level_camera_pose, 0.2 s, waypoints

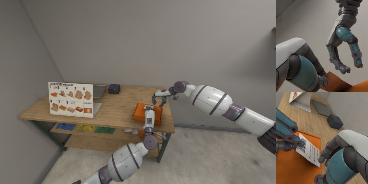R 169 560 574, -8 100 1, -83 -8 56, 31, tips 21 32 153, 30 84 154, 6 84 155. L 90 562 515, 2 36 93, 7 93 -36, 0, tips 22 -47 153, 25 -63 155, 9 -56 78. Base. Head 5 37. Camera 1534, 0 60 80, 100 0 0
R542640394492600501417492556031t500500500i500500500m500500500 L522640379502536593507593464000t500500500i500500500m500500500 B500500500 E500500

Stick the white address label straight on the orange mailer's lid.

R542640394492600502417492556031 L522644377t503494499i501504498
